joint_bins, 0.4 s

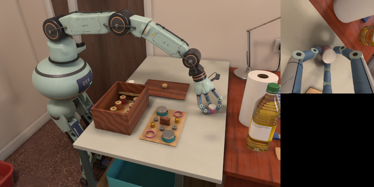R joints 2 72 42 -6 35 75, 781 -51 824, 42 -9 -90, 25 -94 21, 34, tips 0 -24 147, 22 13 147, -21 12 148. Torso joints 303. Base. Camera 794 -931 1426, -33 79 -52, 94 34 -7

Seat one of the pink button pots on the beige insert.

130 119 141 131 128 124 29 128 135 124 117 121 123 138 122 122 128 128 128 128
